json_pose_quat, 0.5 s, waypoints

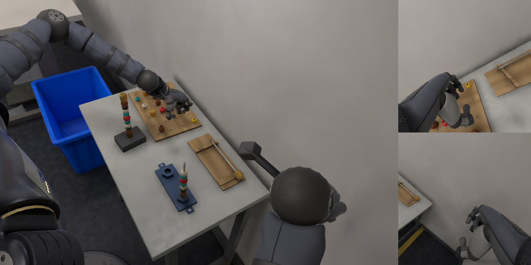R 478 -391 386, 0 0 -100, 100 0 0, 21, tips 16 22 106, 17 73 107, 6 44 74, -10 40 66, -22 39 59. L 633 195 85, 0 -9 -100, -100 3 -1, 19, tips 17 -22 106, 17 -69 107, 6 -44 74, -10 -40 65, -21 -39 59. Base. Camera 143 -465 895, 45 50 -74, 78 -62 6
{"right": {"position": [0.478, -0.391, 0.386], "rotation": [0.001, -0.707, -0.707, -0.002], "gripper": 0.021, "thumb": [0.016, 0.022, 0.106], "index": [0.017, 0.073, 0.107], "middle": [0.006, 0.044, 0.074], "ring": [-0.010, 0.040, 0.066], "little": [-0.022, 0.039, 0.059]}, "left": {"position": [0.633, 0.195, 0.085], "rotation": [0.030, 0.696, -0.717, 0.034], "gripper": 0.019, "thumb": [0.017, -0.022, 0.106], "index": [0.017, -0.069, 0.107], "middle": [0.006, -0.044, 0.074], "ring": [-0.010, -0.040, 0.065], "little": [-0.021, -0.039, 0.059]}, "base": [0.000, 0.000, 0.000]}

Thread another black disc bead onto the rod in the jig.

{"right": {"position": [0.478, -0.391, 0.385], "rotation": [0.001, -0.707, -0.707, -0.001], "thumb": [0.016, 0.023, 0.106], "middle": [0.006, 0.044, 0.073], "ring": [-0.010, 0.040, 0.065], "little": [-0.021, 0.039, 0.059]}, "left": {"position": [0.691, 0.273, 0.051], "rotation": [-0.004, 0.682, -0.732, -0.001], "thumb": [0.017, -0.023, 0.106], "index": [0.017, -0.070, 0.108], "middle": [0.006, -0.044, 0.075], "ring": [-0.010, -0.040, 0.066], "little": [-0.021, -0.039, 0.060]}}
